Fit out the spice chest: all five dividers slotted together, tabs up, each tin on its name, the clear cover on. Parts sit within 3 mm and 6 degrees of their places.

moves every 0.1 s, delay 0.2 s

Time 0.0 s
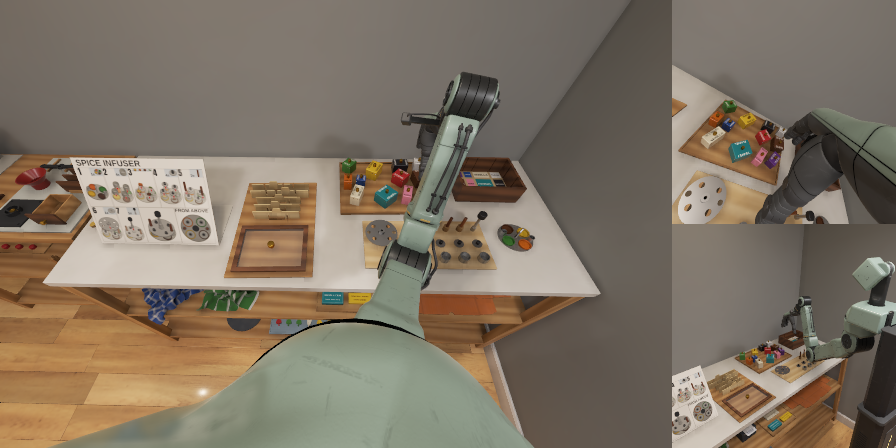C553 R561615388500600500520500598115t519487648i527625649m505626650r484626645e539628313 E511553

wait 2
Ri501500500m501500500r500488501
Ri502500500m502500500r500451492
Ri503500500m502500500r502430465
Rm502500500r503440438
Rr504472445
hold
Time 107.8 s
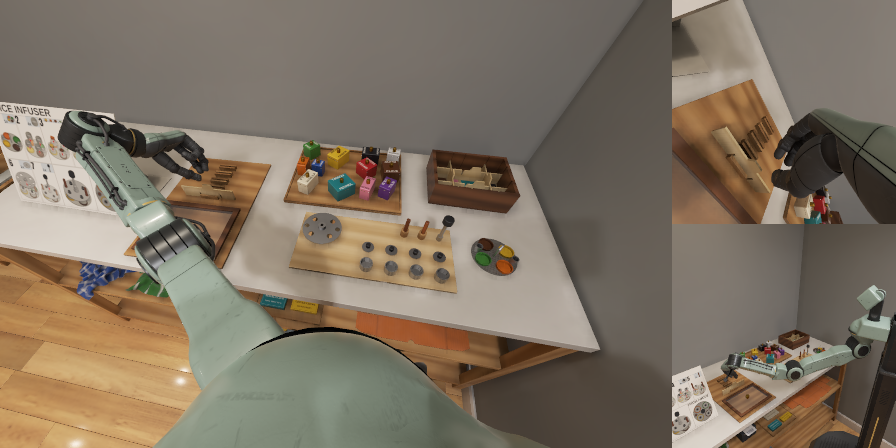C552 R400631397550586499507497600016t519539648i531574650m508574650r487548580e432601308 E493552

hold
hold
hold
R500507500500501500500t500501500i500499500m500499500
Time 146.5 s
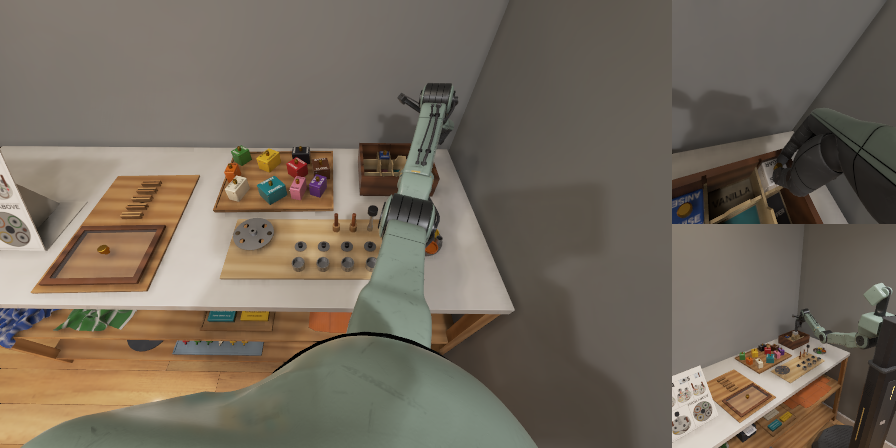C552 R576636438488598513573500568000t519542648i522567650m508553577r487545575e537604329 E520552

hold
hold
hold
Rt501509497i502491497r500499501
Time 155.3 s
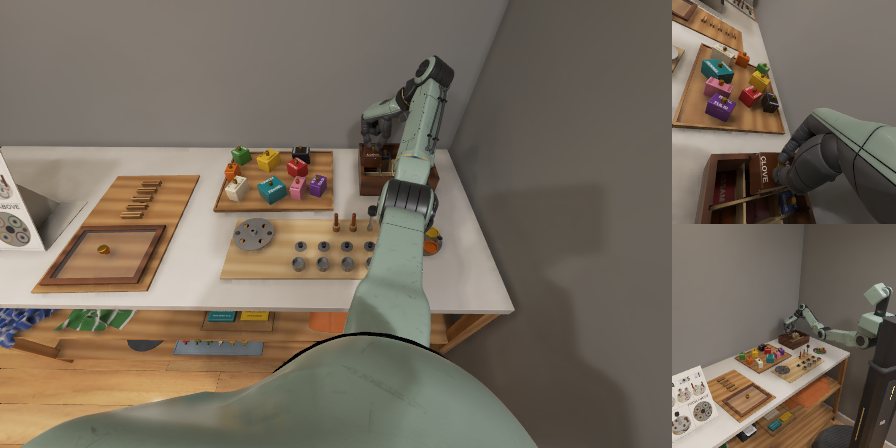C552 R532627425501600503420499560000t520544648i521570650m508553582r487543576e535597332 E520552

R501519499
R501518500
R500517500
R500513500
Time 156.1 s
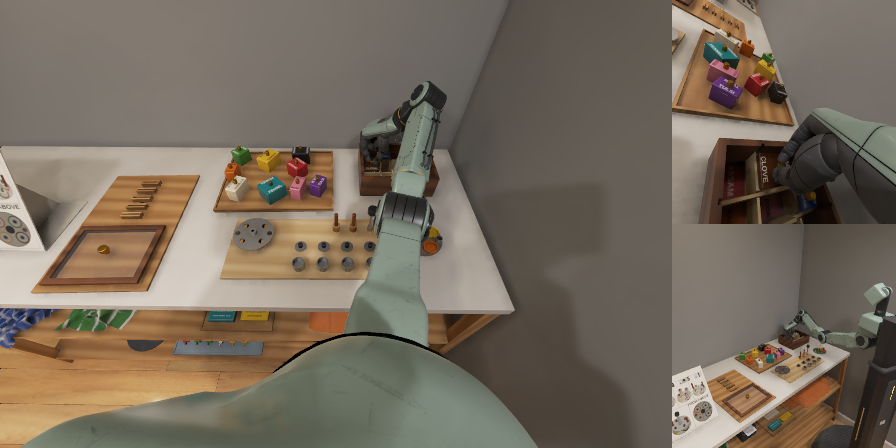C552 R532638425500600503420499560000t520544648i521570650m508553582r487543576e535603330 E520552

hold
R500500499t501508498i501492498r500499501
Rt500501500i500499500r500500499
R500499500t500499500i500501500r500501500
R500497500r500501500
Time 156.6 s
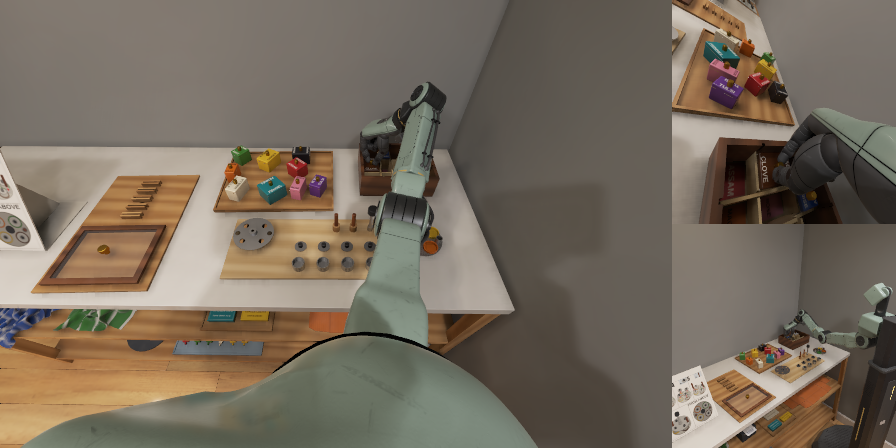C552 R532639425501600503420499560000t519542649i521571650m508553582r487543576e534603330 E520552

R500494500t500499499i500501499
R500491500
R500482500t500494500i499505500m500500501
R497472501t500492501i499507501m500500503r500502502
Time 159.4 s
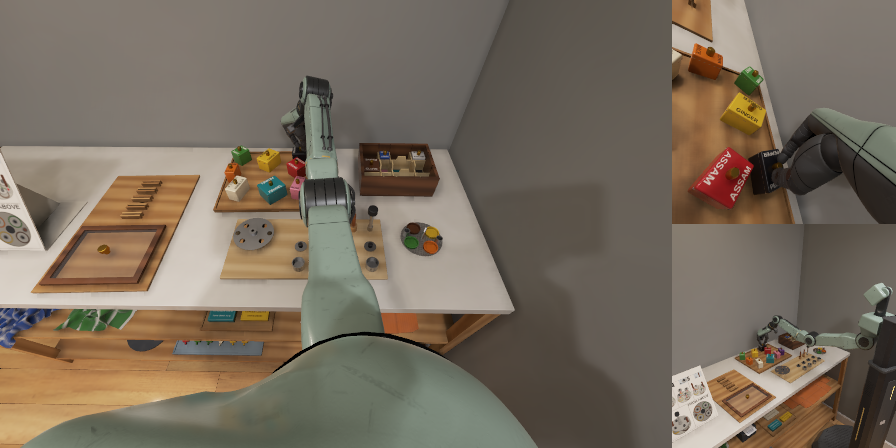C552 R470638445512598513429500570001t519541649i522570651m508553590r487548580e496597336 E520552

Rt502516494i503484493m500499496r500500496
Rt502518494i503482493
R500501500m500500496r500500496
Rm500500496
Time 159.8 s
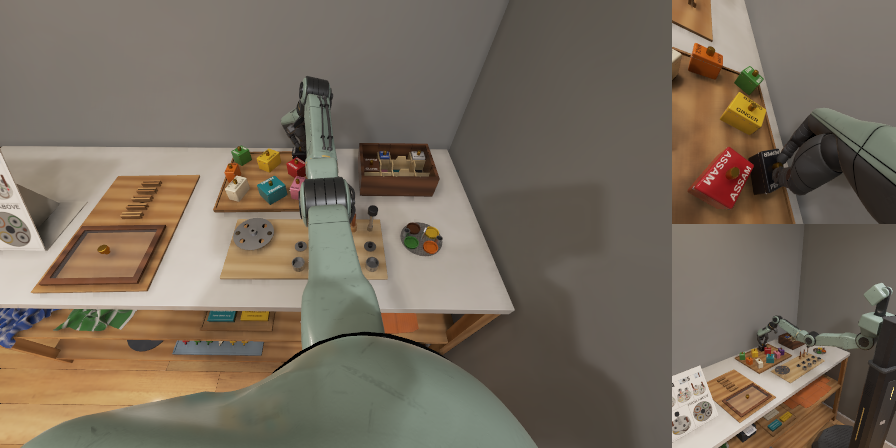C552 R470639445512598512429500570000t519543648i522569650m508552586r487548576e496597336 E520552

Rm500500496r500500497
Rm500500496r500501497
hold
Rt503517494m500500496r500501497
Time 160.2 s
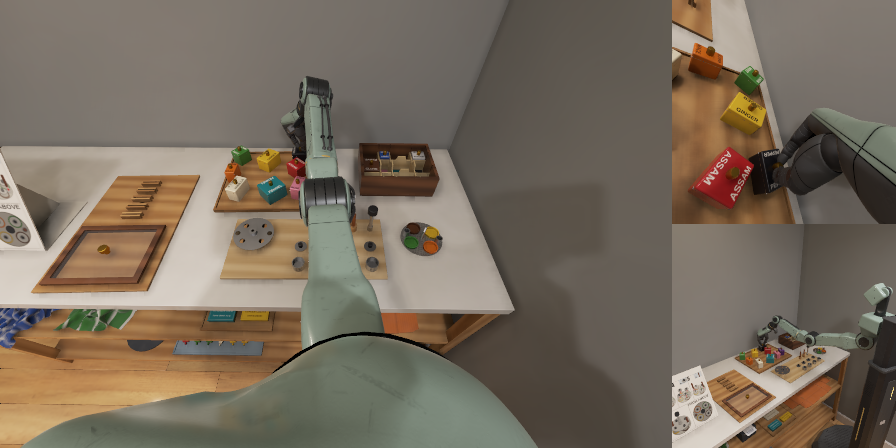C552 R470639445512598512429500570000t519543648i522568650m508552581r487549572e496597336 E520552

Rr500498501
Rr500498502
hold
Rr500499502
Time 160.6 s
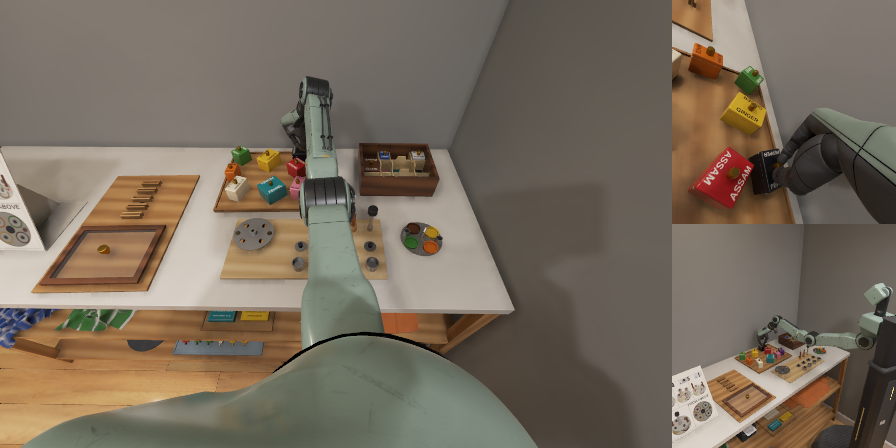C552 R470639445512598512429500570000t519543648i522569650m508552578r487548573e496597336 E520552

Rr500498502
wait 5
R500486500
R500469500
R500451500
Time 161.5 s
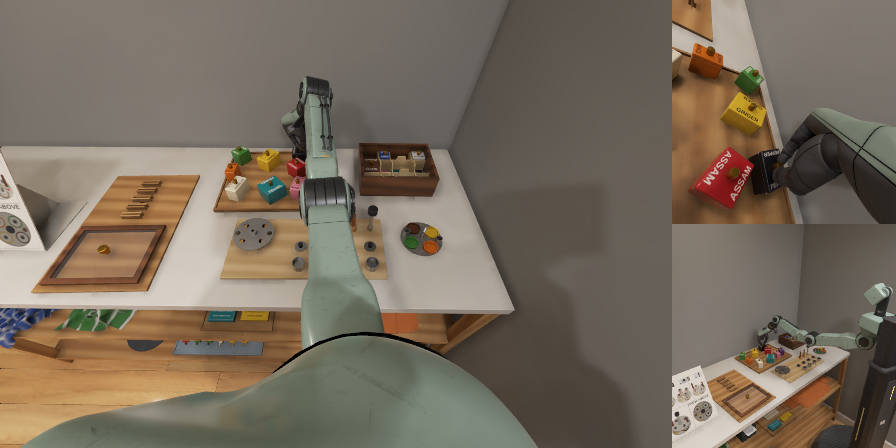C552 R470638445512598512429500570000t519543648i522569650m508552578r487546575e496597336 E520552

R503443499500501500500
R516448497500508500500
R533461494500515500500
R548480491500520500500
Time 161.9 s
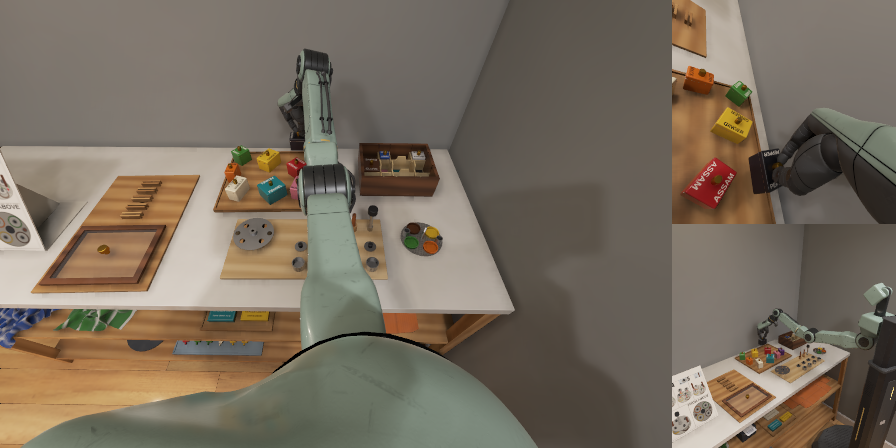C552 R471617445513598512431500572000t519543648i522569650m508552578r487546575e497588339 E520552

R558494490499524500500
R562502489499528500500
R562502489500530499500
R562502489499532499500
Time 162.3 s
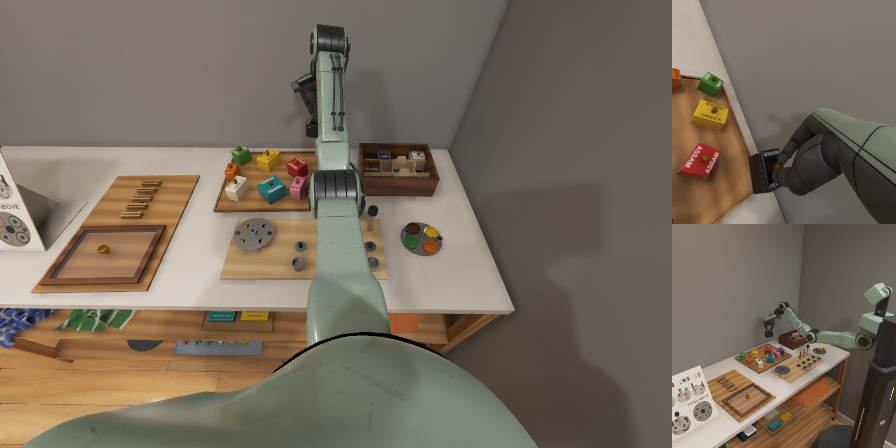C552 R493609441515598508457500590000t519543648i522569650m508552578r487546575e504597337 E520552

R562502489499533499500
R562502489499533499500
R562502489500533499500
R562502489500532499500
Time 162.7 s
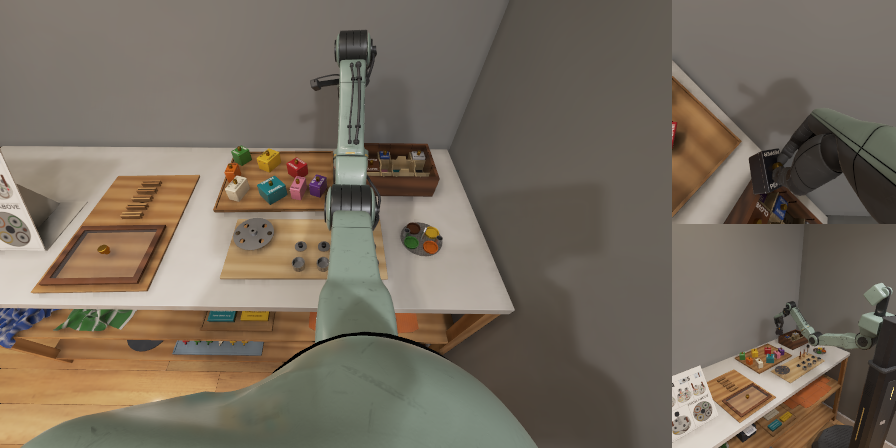C552 R524610434517599498511500599000t519543648i522569650m508552578r487546575e511602335 E520552

R563502488499531499500
R564501489499530499500
R563502489500527499500
R561503489500523499500
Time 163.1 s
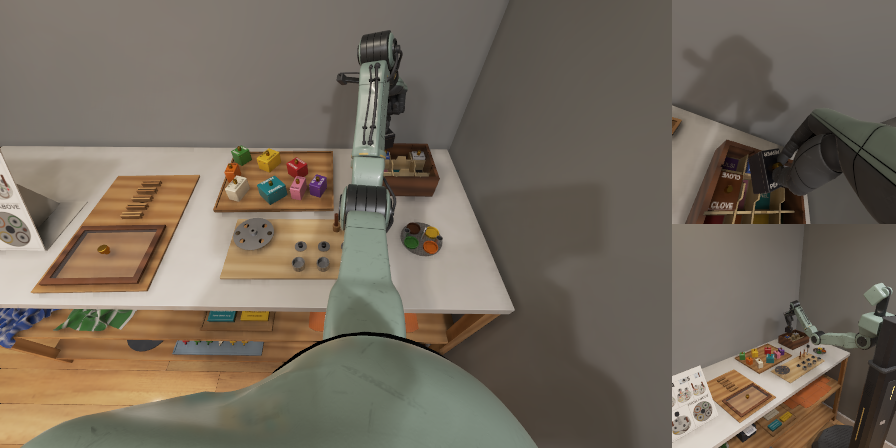C552 R548610430514599491550501586000t519543648i522569650m508552578r487546575e520599335 E520552

R556507489500519499500
R538514493500513499500
R519520496500507499500
R506515499
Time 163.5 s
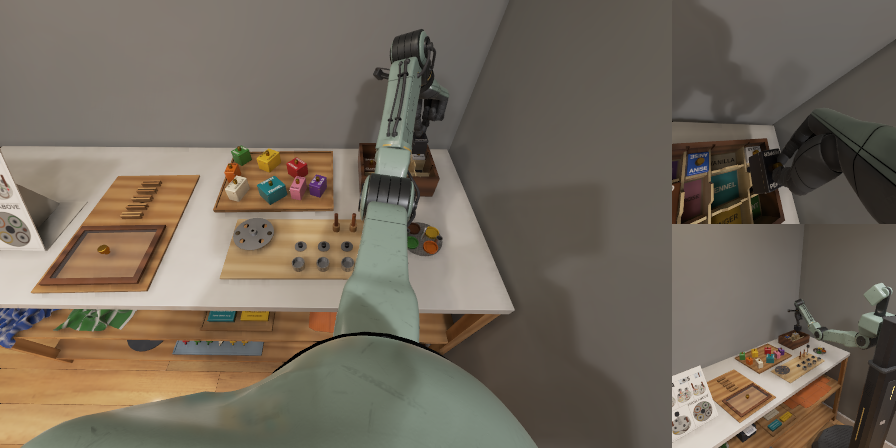C552 R573614425510599487577501564000t519543648i522569650m508552578r487546575e529594335 E520552

hold
hold
hold
R498501500498495499500
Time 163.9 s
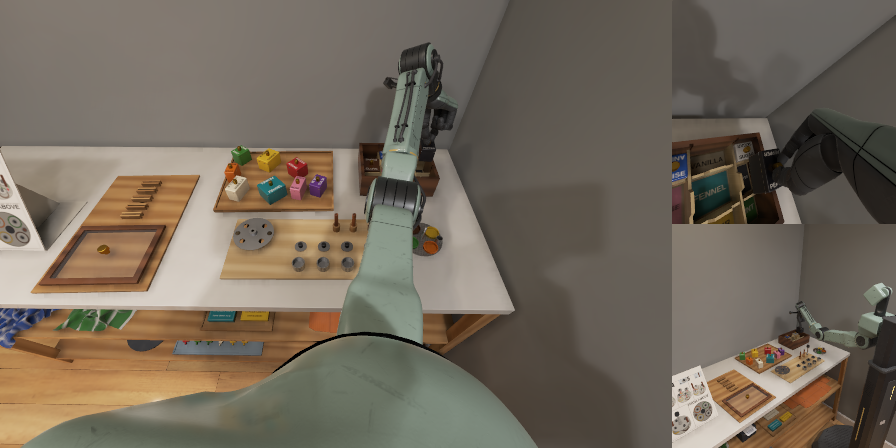C552 R575618424511598486578500563000t519543648i522569650m508552578r487546575e529596334 E520552

R497503500496491498500
R498504500497494499500
R500505500
R501508499
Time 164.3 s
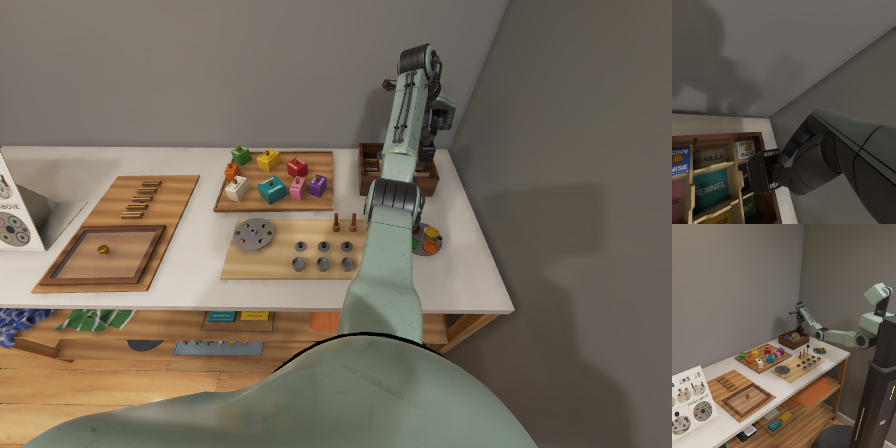C552 R575618424514598484573501569000t519543648i522569650m508552578r487546575e529597334 E520552

R501510499
R502511500
R503512500
R502514500
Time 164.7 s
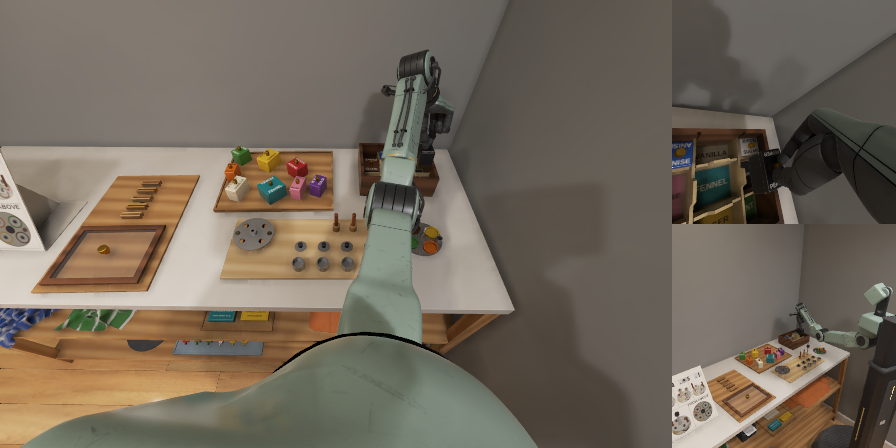C552 R575623424514598483573502569000t519543648i522569650m508552578r487546575e529599333 E520552

R500516500
R499518500
R499519500
R500519500
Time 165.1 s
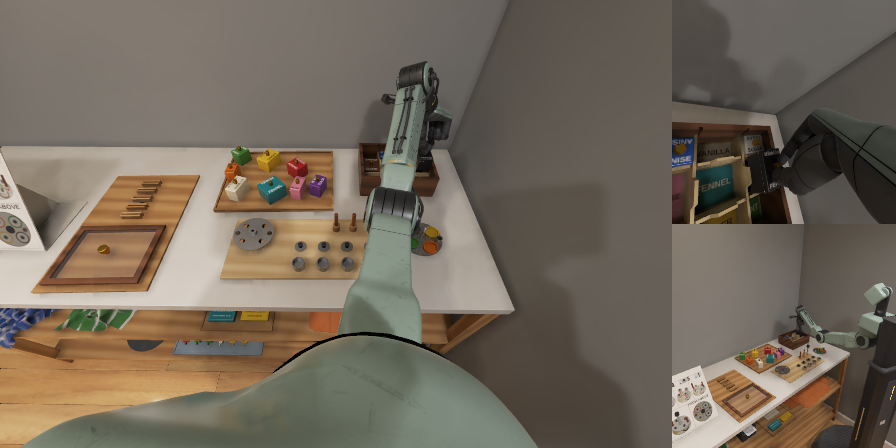C552 R576629424513598483573502569000t519543648i522569650m508552578r487546575e529603332 E520552

R500518499
R500513499
R500507500
R500503500
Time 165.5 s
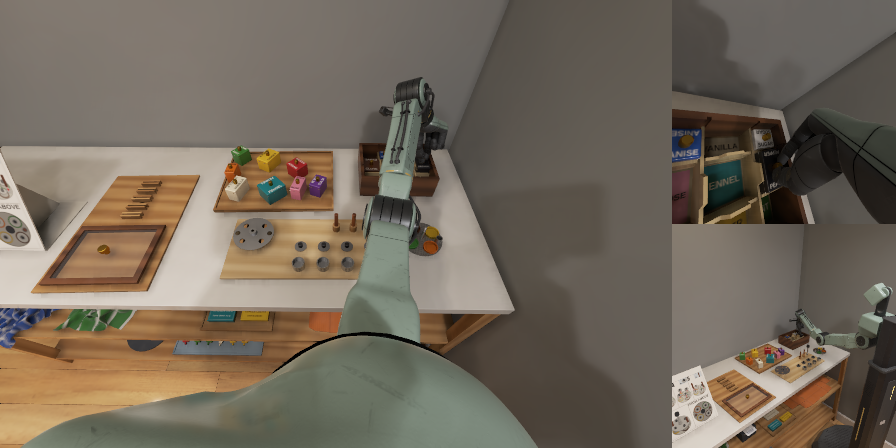C552 R575637424513598483573502569000t519543648i522569650m508552578r487546575e529607330 E520552

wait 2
R500501500t502513496i502487496r500499501
Rt501504499i501496499
R500500500t500499500i500501500r500501500
R500498500r500501499
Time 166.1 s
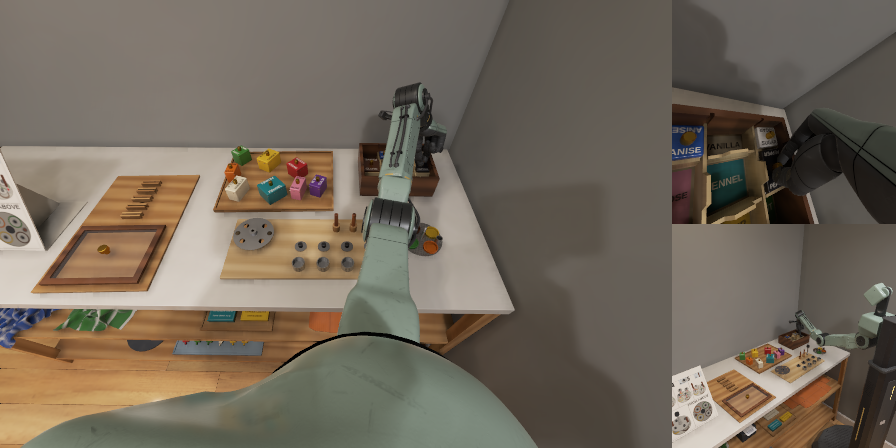C552 R575638424514598484573501569000t519542649i522569650m508552578r487545575e529607330 E520552

R500495500i500501500
R500491500t500500499
R500480499t500497500i499503500
R497470500t500493500i499507499m500500505r500501502
R483466500500499500500t500493501i499508500m500500506r500502504
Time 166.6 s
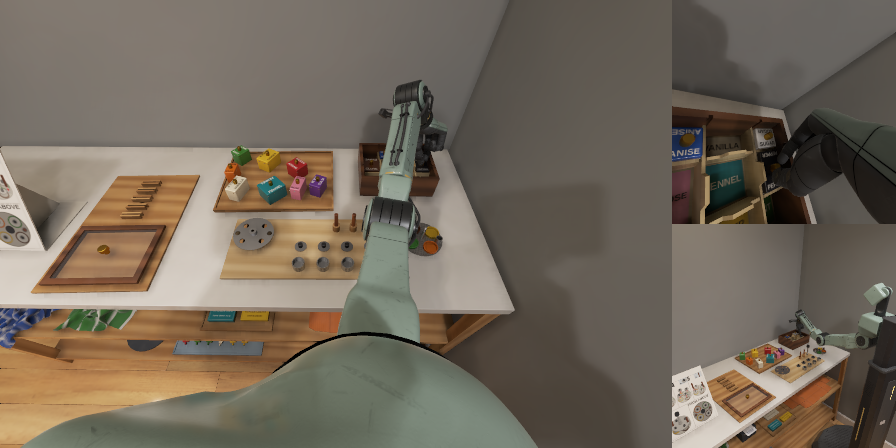C552 R575634424513598483573502569002t519540648i522571650m508552578r487546575e529605331 E520552

R465470500500498500500m500500504r500502504
R450483500500498500500m500500503
R442495500500497501500m500500503r500501502
R438502500501496502500
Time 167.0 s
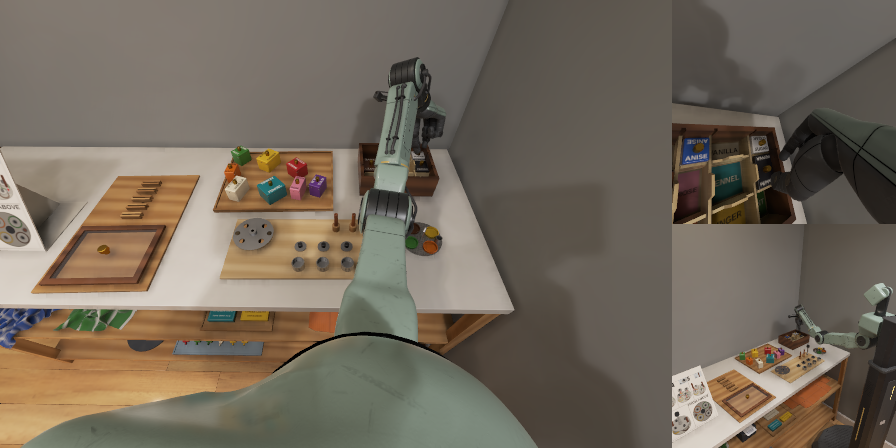C552 R562622424514598485571501570012t519534649i521578650m508552583r487548579e522603333 E520552

R439502500501495502500m500500503
R439501499501493502500m500500503
R438501499502491503500
R439501499502490504500m499501502
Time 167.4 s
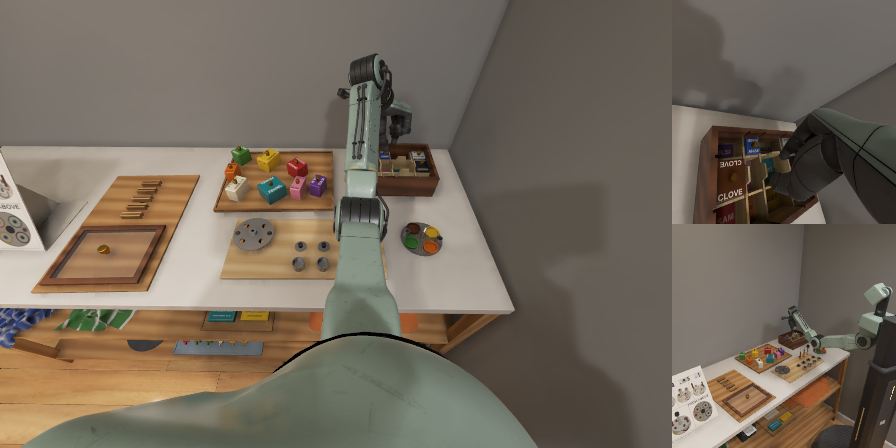C552 R538622424513598487566501575013t519533649i521579650m508552587r487548580e509609332 E520552

R440501499502489504500
R440501499503487505500
R439502499503485506500m500500501
R440501499503483507500
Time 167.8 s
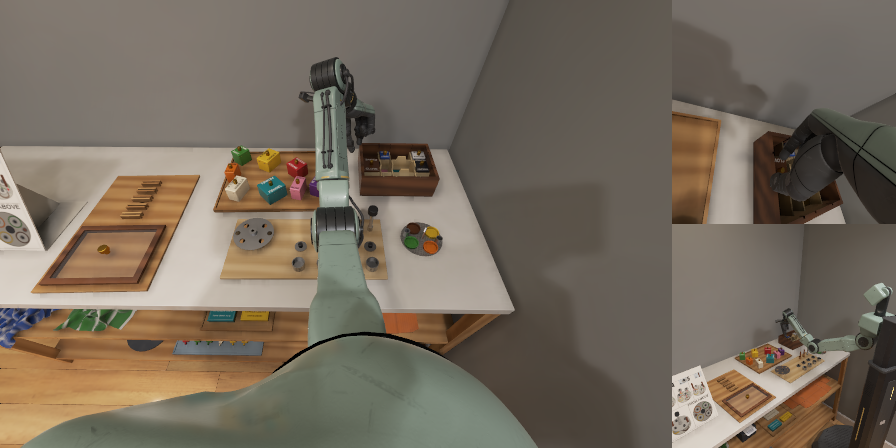C552 R511623424510599493553501585013t519533649i521579650m508553589r487548580e497614329 E520552

R440501499503481508500
R441501499502479509500
R441501500502478509500
R441500500502477510500
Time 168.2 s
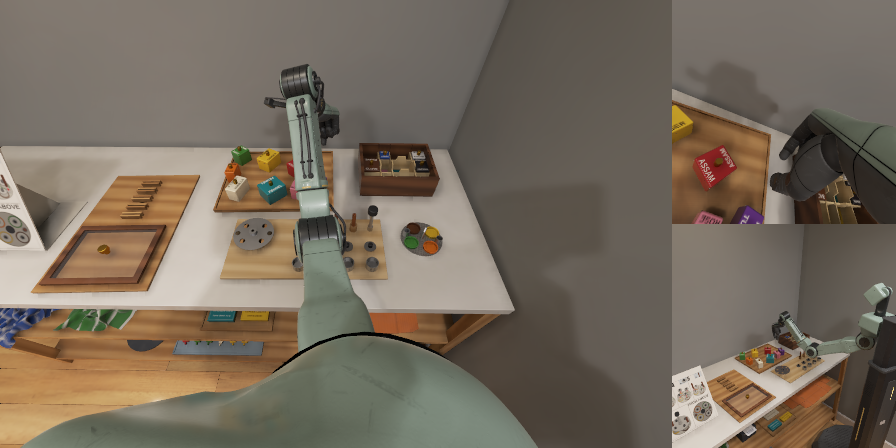C552 R480623424499600499524501597013t519533649i521579650m508552590r487548580e490617326 E520552

R441501500501477511500
R441501501500476511500
R441501502499476511500
R441500502498476511500
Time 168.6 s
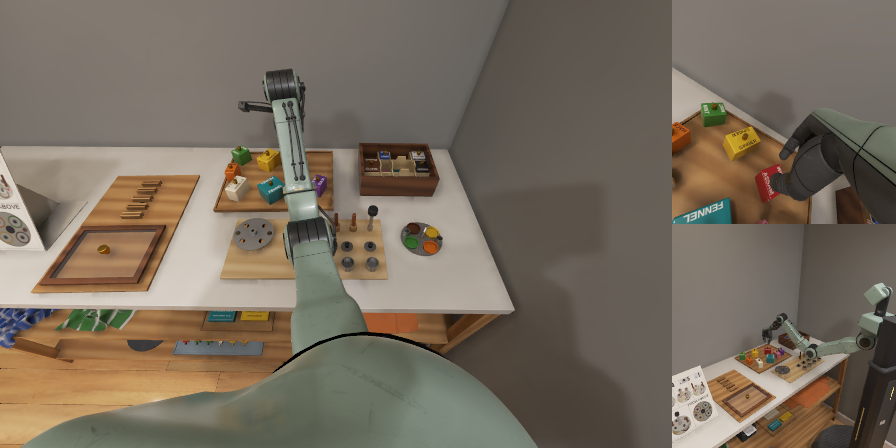C552 R456624424487599498493501600013t519533649i521579650m508552590r487548580e485615326 E520552

R442501502498478511500
R449505502498482509500
R456510502498485507500
R470516501499489505500
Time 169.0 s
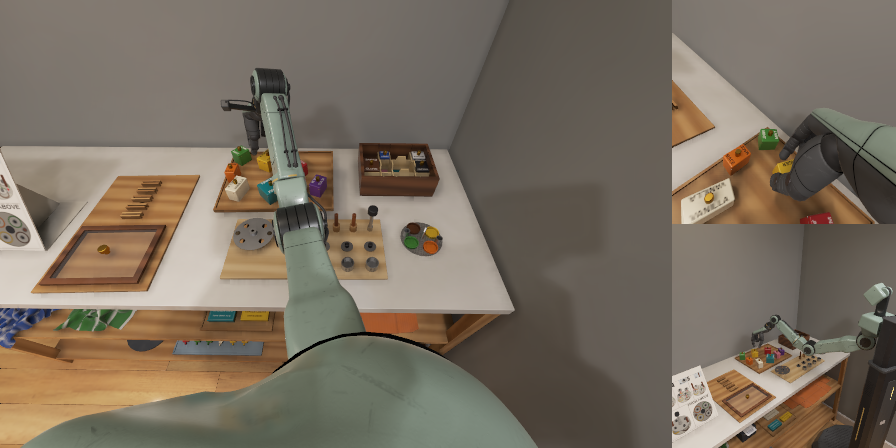C552 R430624424475596488459501591013t519533649i521579650m508553590r487548580e480605330 E520552

R487522501499494504500
R498518501
hold
R501501501
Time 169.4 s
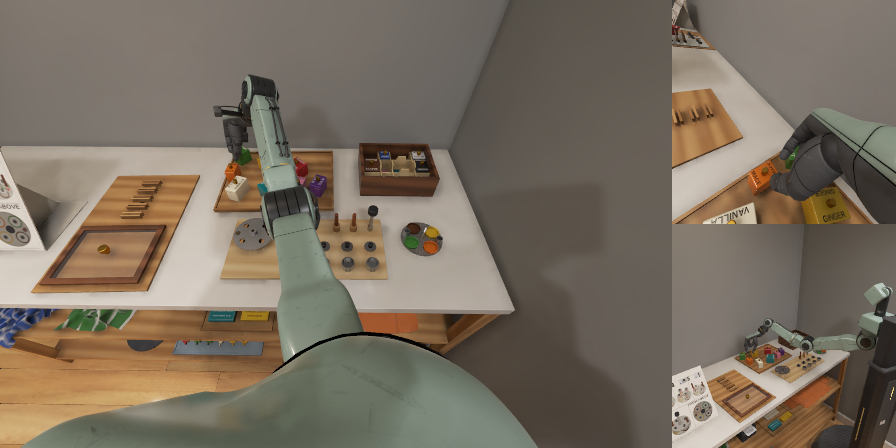C552 R418632424472594481446501584013t519533649i521579650m508553590r487548580e479601331 E520552

hold
Rt500502500i500498500
R496504497t500505500i500495500
R490510492t500506500i500494500
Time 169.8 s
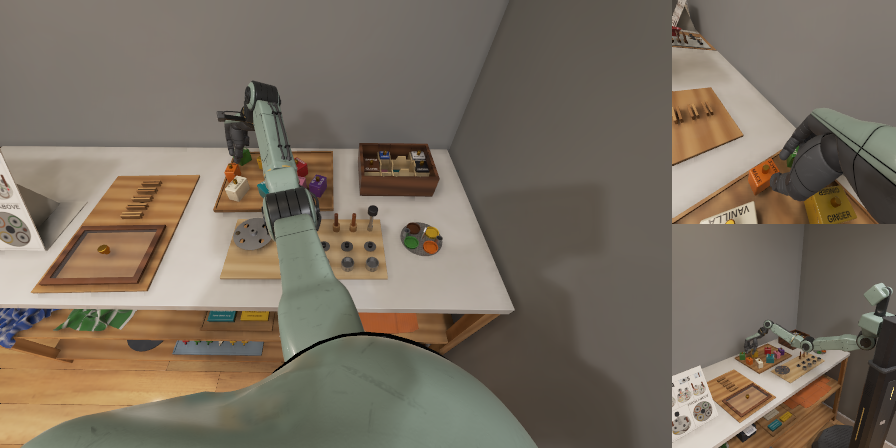C552 R418633424471594482447500585013t519533649i521579650m508553590r487548580e479601331 E520552

R488513492t500506500i500494500
R491511495t500506500i501494500
R496508497t500505500i501494500
R499504499t500505500i501494500
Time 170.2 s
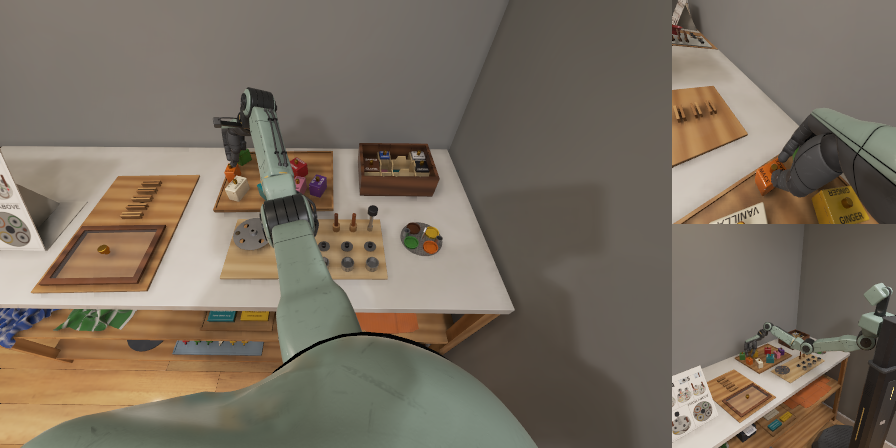C552 R415637422471594482447500585003t519540649i521572651m508553590r487548580e477605329 E520552

R500503499t501505498i501494498m500500499
Rt501511496i502488495m500500496r500500497
Rt502518493i503482492r500500496
R500502500i503482493m500500496
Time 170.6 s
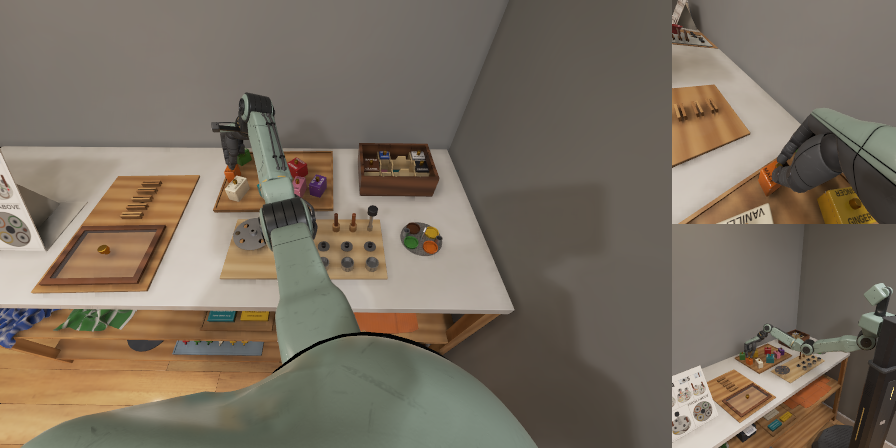C552 R414638421471594482447500585000t519543649i522569651m508553588r487549579e476606329 E520552

Rm500500496r500500497
Rm500500496r500500497
Rm500500496r500500497
Rm500500496r500501497
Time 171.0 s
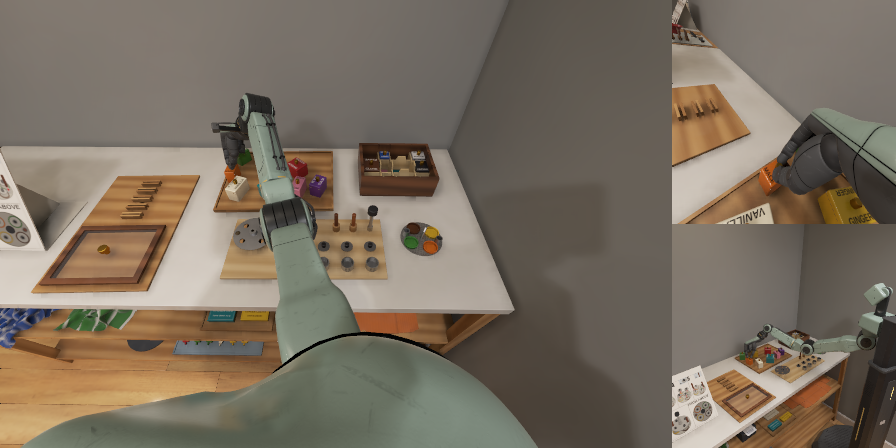C552 R414639421471594482447500585000t520543648i522569650m508553584r487549575e476606329 E520552

Rr500501497
Rm500500497r500501497
Rm500500497r500498500
Rr500498502
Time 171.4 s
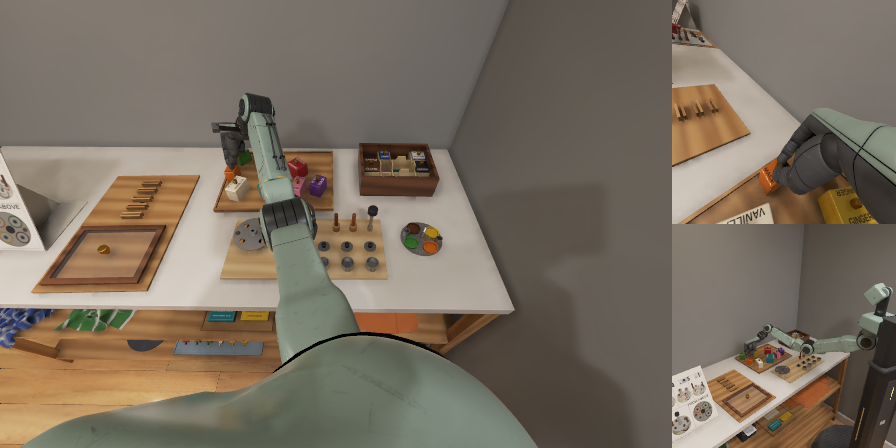C552 R414639421471594482447500585000t520543648i522569650m508553579r487550571e476606329 E520552

hold
Rr500499502
Rr500498502
hold
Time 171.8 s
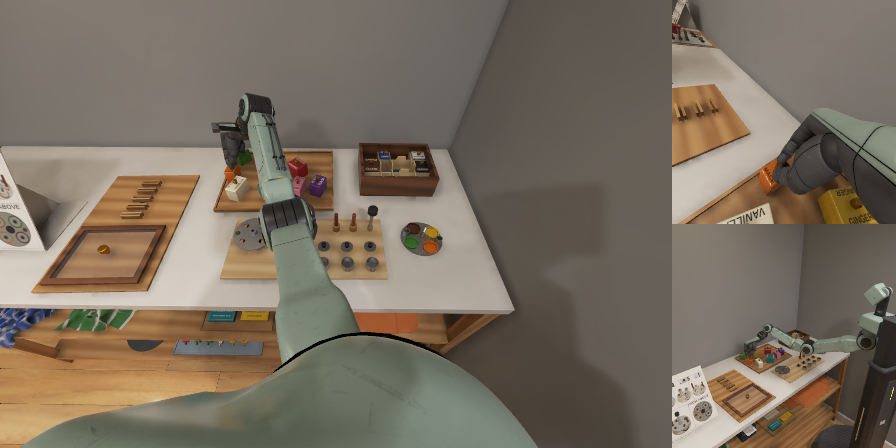C552 R414639421471594482447500585000t520543648i522569650m508553577r487546574e476606329 E520552

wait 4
R500487500
R500471500
R500453500
R503445499
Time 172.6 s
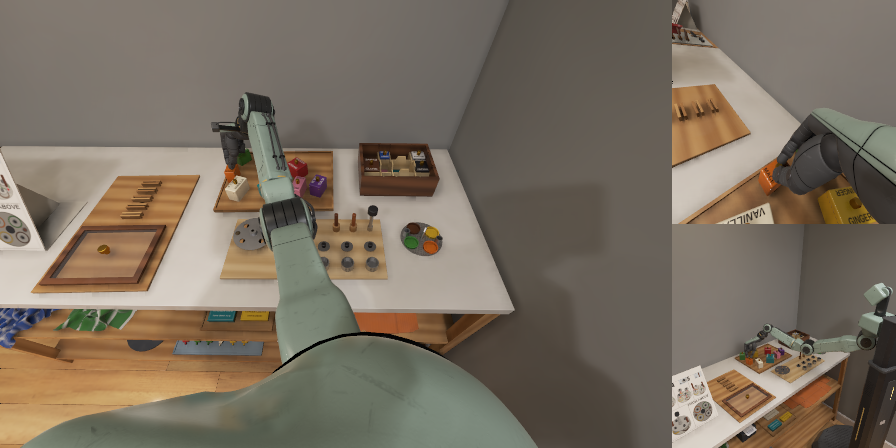C552 R414633421471594482447500585000t519543648i522569650m508553577r487546574e476603329 E520552

R516448498
R531460497r500498502
R547479497
R546494497500500500500
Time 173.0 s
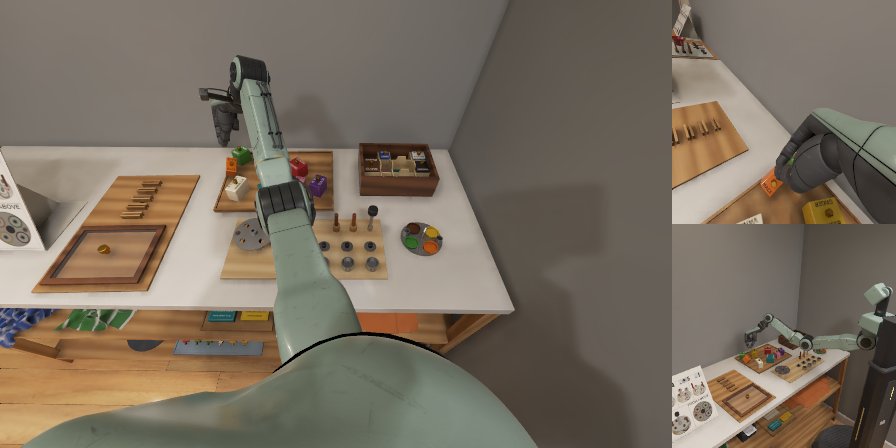C552 R419613421471594482447499585000t519549647i523562648m508553577r487546574e479597333 E520552

R525501498r500499502
R505501499r500499502
Rr500498502
hold
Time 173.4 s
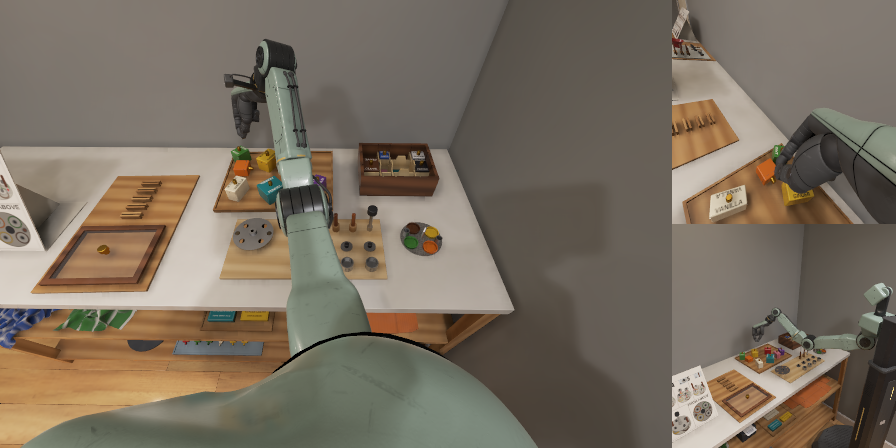C552 R432609420471594483447499585000t519549647i523562648m508553577r487543577e485600333 E520552

Rr500498501
R505500501t500492502i498509502m500499509r500506501
R517501503501502499500t500487502i498514502r500506501
R532503505501505498500t500484502i498516502r500506501
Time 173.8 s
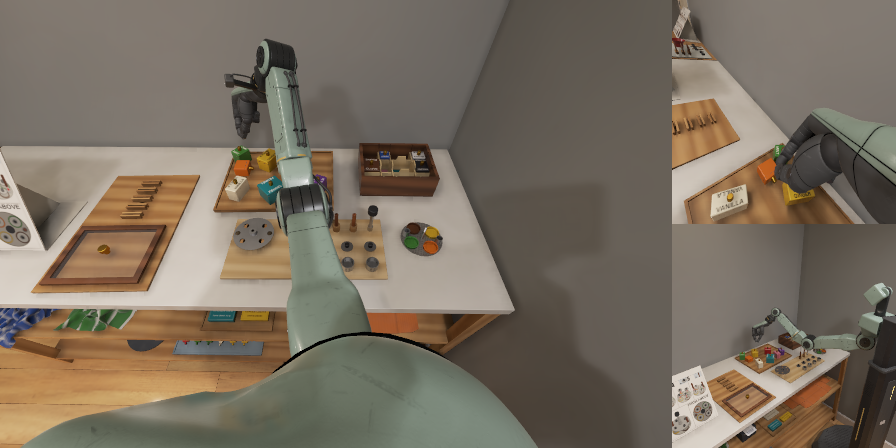C552 R432610420471594483447499585000t519549647i523562648m508553577r487541579e485600333 E520552

R547505507502507497500i499511501m500500503
R558505509502509496500t500495500m500500503
R561506510502511494500
R560506510502513493500m500500503
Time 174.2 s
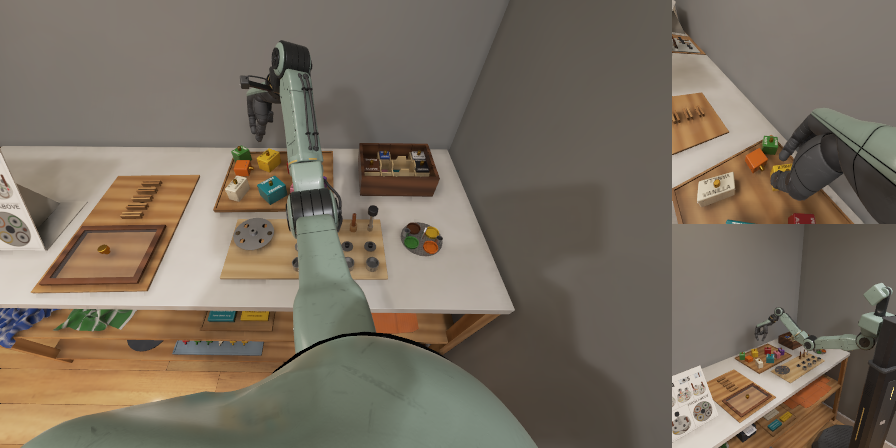C552 R449611422473596487454499589013t519534649i521579650m508552586r487548580e494605333 E520552

R560506510502514493500m500501502
R561506510502515492500
R561506510502516491500
R560506510502516491500
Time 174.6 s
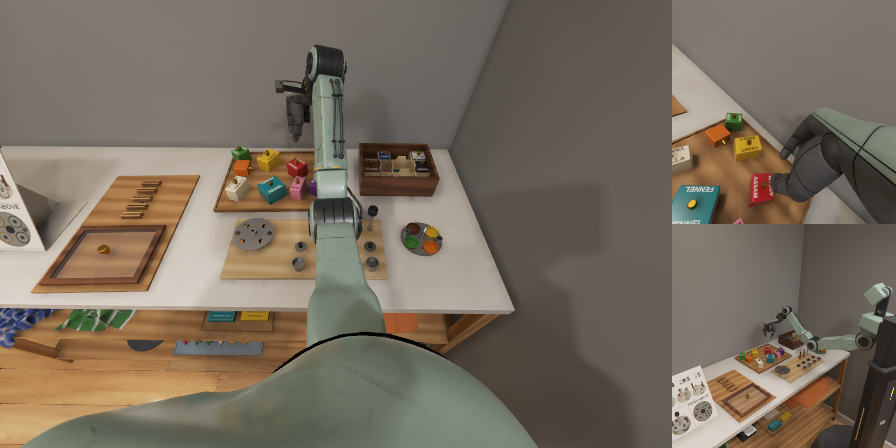C552 R480614428482598496476500597014t519533649i521580651m508552590r487548580e504609332 E520552

R560506511501516491500
R560506511500516491500
R561506512500516490500
R560506512499516490500
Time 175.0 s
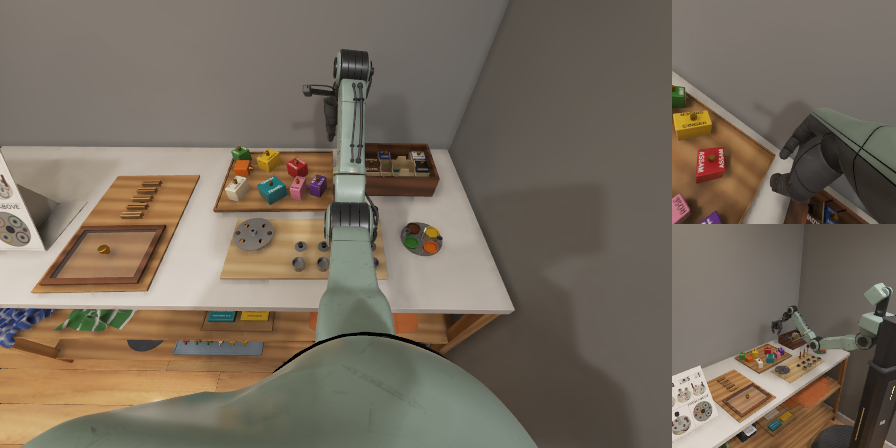C552 R508617433494600500501500600014t519533649i521580651m508553590r487548580e511609332 E520552

R560505512499516491500
R560505512499515492500
R561506512499513492500
R560506512499512493500
